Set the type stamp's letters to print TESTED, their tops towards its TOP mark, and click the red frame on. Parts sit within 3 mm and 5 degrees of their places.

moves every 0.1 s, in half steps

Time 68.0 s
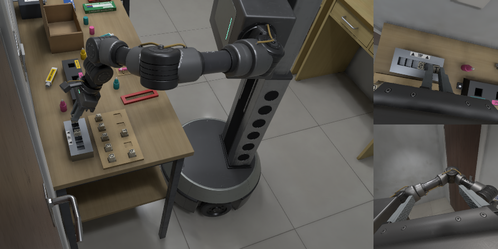C550 R520646514517507402402494482110e476675621 L440751457462591485464501593014e506661430

L500502500
hold
hold
hold
L502506500500502500500
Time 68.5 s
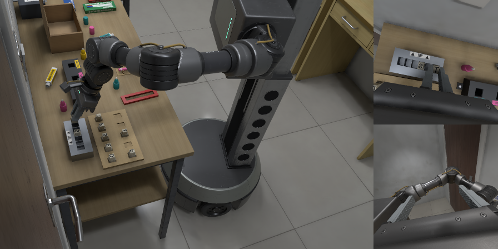C550 R520646514517507402402494482110e476675621 L440751457462591485464501593014e506661430

L502512500
L502520498502502500500
L502522500
L502520500
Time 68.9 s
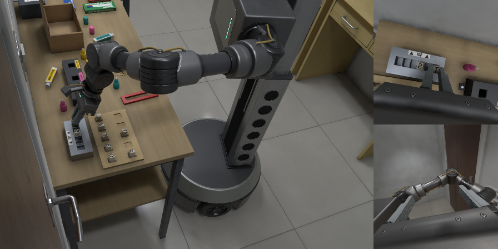C550 R520646514517507402402494482110e476675621 L440755457461591486465500594014e507664429

L502516500
L500512500
L500514500
L500514500
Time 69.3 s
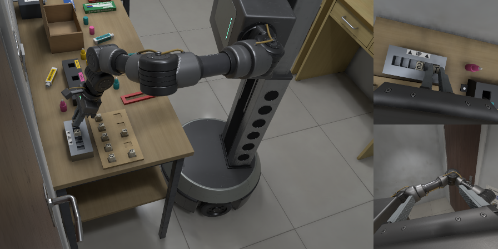C550 R520646514517507402402494482110e476675621 L440758457461591486465500594014e506666429

L500508500
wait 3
L500500500
L500500500500500500512
hold
